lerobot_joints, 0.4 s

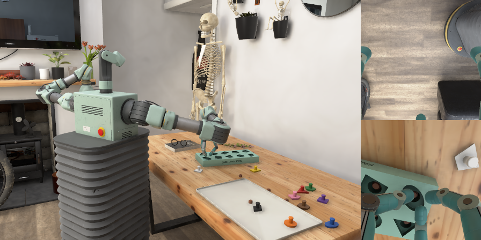R joints 63 58 -62 107 -145 122 59, 460 -340 74, 0 0 -100, -55 83 0, 18, tips 0 -19 144, 13 8 142, -14 8 143. L joints 151 89 -116 122 -146 166 -128, 277 458 286, 0 0 -100, 0 -100 0, 142, tips 0 82 147, 71 -41 147, -71 -41 147. Torso joints 307. Base. Camera -958 -1070 609, 82 53 -21, 55 -84 2
{"right_j1.pos": 63.0, "right_j2.pos": 58.0, "right_j3.pos": -61.6, "right_j4.pos": 106.9, "right_j5.pos": -144.5, "right_j6.pos": 122.3, "right_j7.pos": 58.7, "right_grip.pos": 12, "right_thumb_x.pos": 0.0, "right_thumb_y.pos": -19.5, "right_thumb_z.pos": 143.7, "right_index_x.pos": 13.1, "right_index_y.pos": 7.8, "right_index_z.pos": 142.5, "right_middle_x.pos": -13.6, "right_middle_y.pos": 7.9, "right_middle_z.pos": 142.6, "left_j1.pos": 151.0, "left_j2.pos": 89.3, "left_j3.pos": -116.3, "left_j4.pos": 121.9, "left_j5.pos": -145.5, "left_j6.pos": 165.8, "left_j7.pos": -128.4, "left_grip.pos": 100, "left_thumb_x.pos": 0.0, "left_thumb_y.pos": 82.0, "left_thumb_z.pos": 146.6, "left_index_x.pos": 71.1, "left_index_y.pos": -41.0, "left_index_z.pos": 146.5, "left_middle_x.pos": -71.1, "left_middle_y.pos": -41.0, "left_middle_z.pos": 146.5, "t1.pos": 307.0, "forward.pos": 0.0, "left.pos": 0.0, "turn_left.pos": 0.0}

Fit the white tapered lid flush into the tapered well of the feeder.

{"right_j1.pos": 59.9, "right_j2.pos": 66.2, "right_j3.pos": -61.8, "right_j4.pos": 121.1, "right_j5.pos": -140.4, "right_j6.pos": 118.6, "right_j7.pos": 50.6, "right_grip.pos": 23, "right_thumb_x.pos": 0.0, "right_thumb_y.pos": -24.1, "right_thumb_z.pos": 146.7, "right_index_x.pos": 20.9, "right_index_y.pos": 11.9, "right_index_z.pos": 146.6, "right_middle_x.pos": -21.1, "right_middle_y.pos": 11.9, "right_middle_z.pos": 146.7, "left_j1.pos": 150.9, "left_j2.pos": 89.3, "left_j3.pos": -116.3, "left_j4.pos": 121.8, "left_j5.pos": -145.4, "left_j6.pos": 165.7, "left_j7.pos": -128.3, "left_grip.pos": 100, "left_thumb_x.pos": 0.0, "left_thumb_y.pos": 82.0, "left_thumb_z.pos": 146.6, "left_index_x.pos": 71.1, "left_index_y.pos": -41.0, "left_index_z.pos": 146.5, "left_middle_x.pos": -71.1, "left_middle_y.pos": -41.0, "left_middle_z.pos": 146.5, "t1.pos": 307.0, "forward.pos": 0.0, "left.pos": 0.0, "turn_left.pos": 0.0}
